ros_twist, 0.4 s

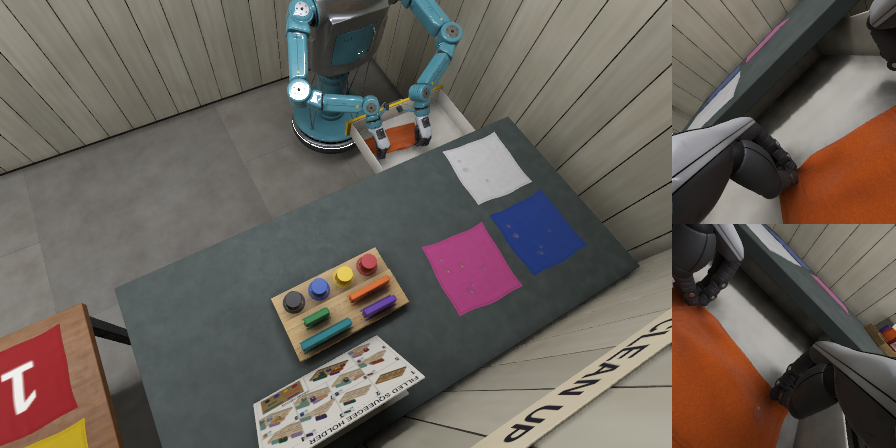R 637 -122 707, 0 0 -100, 100 0 0, 0, tips 11 47 120, 21 41 122, 4 53 124. L 669 59 707, 0 0 -100, -100 0 0, 0, tips 15 -36 123, 20 -49 125, 4 -46 124. Base. Camera 1341 -802 2016, -34 24 -91, 48 88 6

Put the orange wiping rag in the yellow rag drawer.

right_twist: {linear: {x: 0.000, y: 0.000, z: 0.000}, angular: {x: 0.00, y: 0.00, z: 0.00}}
right_gripper: {position: 0.007}
right_thumb: {thumb_x: -0.002, thumb_y: -0.026, thumb_z: 0.009}
right_index: {index_x: 0.003, index_y: 0.027, index_z: 0.006}
right_middle: {middle_x: -0.001, middle_y: 0.013, middle_z: 0.005}
left_twist: {linear: {x: 0.000, y: 0.000, z: 0.000}, angular: {x: 0.00, y: 0.00, z: 0.00}}
left_gripper: {position: 0.010}
left_thumb: {thumb_x: -0.002, thumb_y: 0.031, thumb_z: 0.008}
left_index: {index_x: 0.001, index_y: -0.031, index_z: 0.005}
left_middle: {middle_x: -0.001, middle_y: -0.023, middle_z: 0.003}
cmd_vel: {linear: {x: 0.000, y: 0.000}, angular: {z: 0.000}}
